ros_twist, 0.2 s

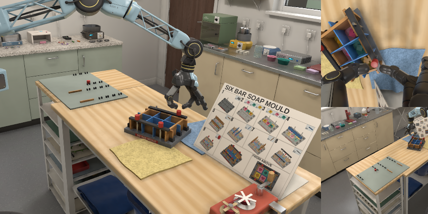R 694 -588 115, -13 5 -99, 86 -48 -14, 24, tips 0 -25 158, 30 123 158, 0 23 161, -30 123 158. Camera -442 -1201 681, 77 49 -40, 55 -83 5

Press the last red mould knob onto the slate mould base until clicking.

twist: {linear: {x: 0.036, y: 0.153, z: 0.086}, angular: {x: 0.00, y: 0.00, z: 0.00}}
gripper: {position: 0.024}
thumb: {thumb_x: 0.000, thumb_y: 0.000, thumb_z: 0.000}
index: {index_x: 0.000, index_y: 0.000, index_z: 0.000}
middle: {middle_x: 0.000, middle_y: 0.000, middle_z: 0.000}
ring: {ring_x: 0.000, ring_y: 0.000, ring_z: 0.000}
